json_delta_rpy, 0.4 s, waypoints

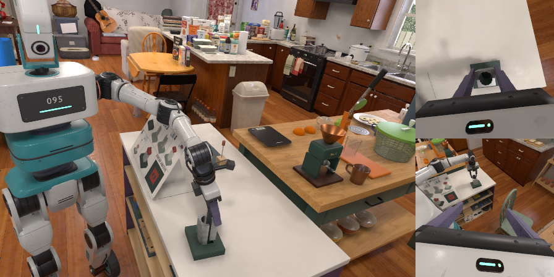R 233 -282 510, 57 52 -64, 56 -81 -16, 128. L 662 282 128, 13 26 -96, 89 -45 0, 56. Base. Camera 1098 -277 793, -59 66 -47, 70 71 10

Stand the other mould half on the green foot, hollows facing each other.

{"right": {"position": {"x": -0.2, "y": -0.1, "z": 0.0}}, "left": {"position": {"x": -3.1, "y": -4.3, "z": -10.6}, "grip": 0.36}, "base": {"forward": -0.1, "left": 0.0, "turn_left": 0.0}}
